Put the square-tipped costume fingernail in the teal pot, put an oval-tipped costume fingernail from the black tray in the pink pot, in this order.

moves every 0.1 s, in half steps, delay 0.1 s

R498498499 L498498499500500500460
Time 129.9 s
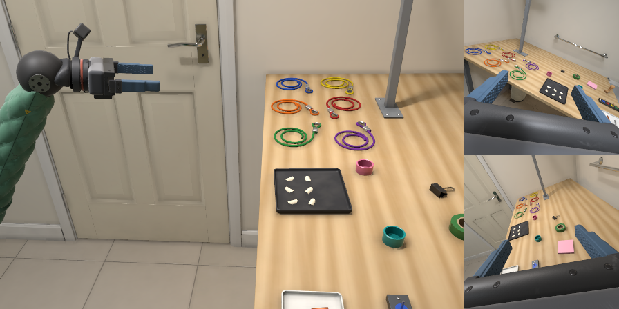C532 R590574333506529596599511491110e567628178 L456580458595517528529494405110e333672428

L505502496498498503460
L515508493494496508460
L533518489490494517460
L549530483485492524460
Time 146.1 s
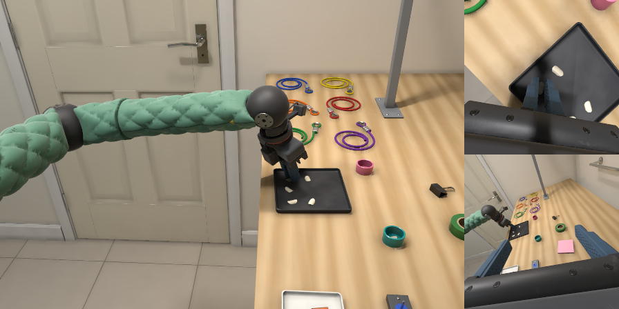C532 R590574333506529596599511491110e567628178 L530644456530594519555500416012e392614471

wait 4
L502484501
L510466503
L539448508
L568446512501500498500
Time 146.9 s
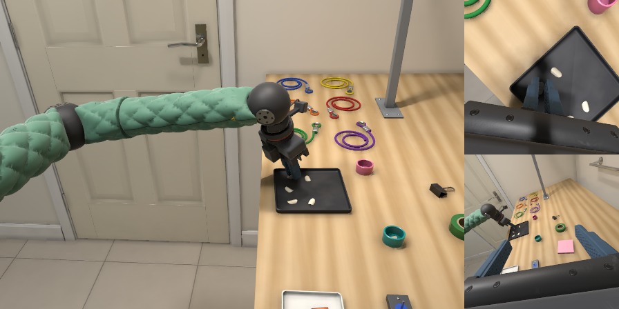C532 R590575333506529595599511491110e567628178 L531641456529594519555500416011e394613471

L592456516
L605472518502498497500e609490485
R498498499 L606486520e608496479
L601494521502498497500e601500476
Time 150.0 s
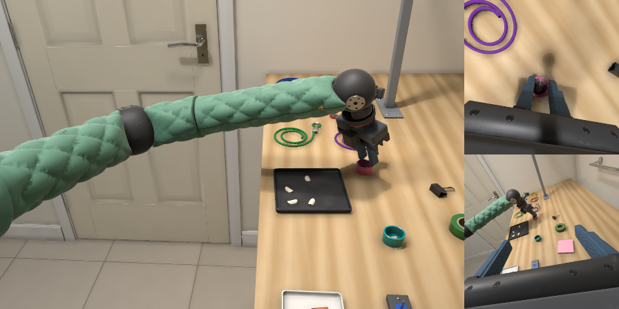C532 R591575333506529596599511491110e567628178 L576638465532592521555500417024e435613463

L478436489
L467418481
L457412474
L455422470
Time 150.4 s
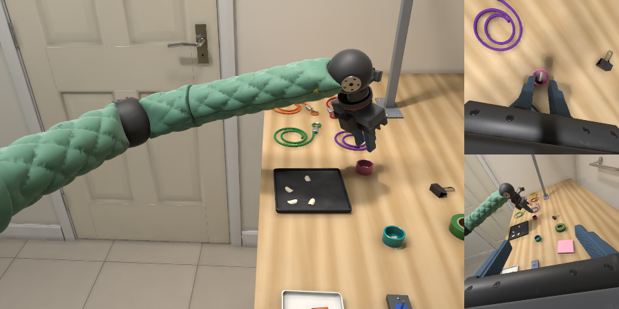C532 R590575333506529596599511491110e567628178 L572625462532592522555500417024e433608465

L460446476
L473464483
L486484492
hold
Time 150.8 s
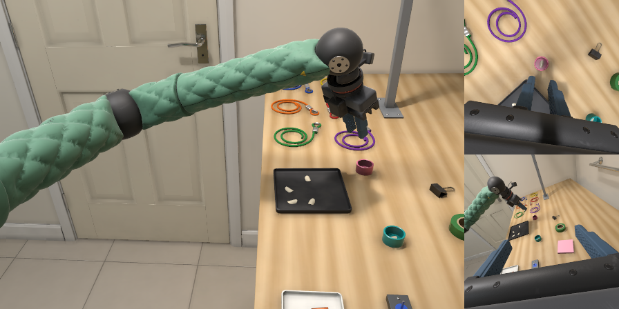C532 R590575333506529596599511491110e567628178 L565615457532592522555500417024e429604467

L496498499
hold
hold
hold
hold
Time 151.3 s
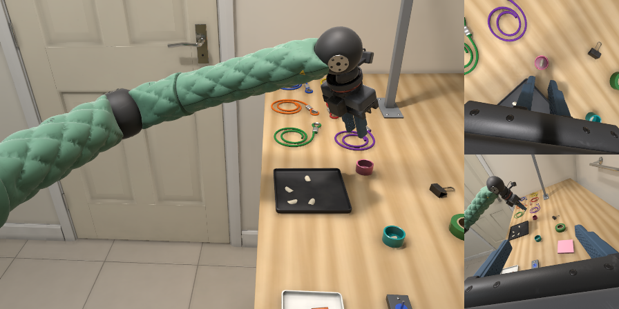C532 R590575333506529596599511491110e567628178 L565615457532592522555500417024e429604467

hold
hold
hold
hold
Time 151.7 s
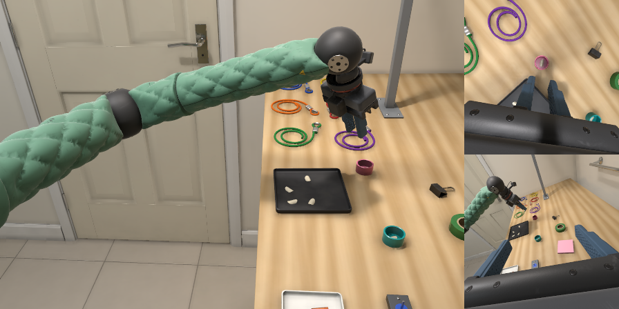C532 R591575333506529596599511491110e567628178 L565615457532592522555500417024e429604467

hold
hold
hold
hold
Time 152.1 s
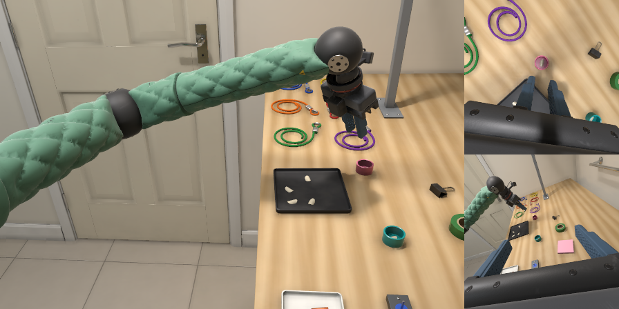C532 R591575333506529596599511491110e567628178 L565615457532592522555500417024e429604467

done
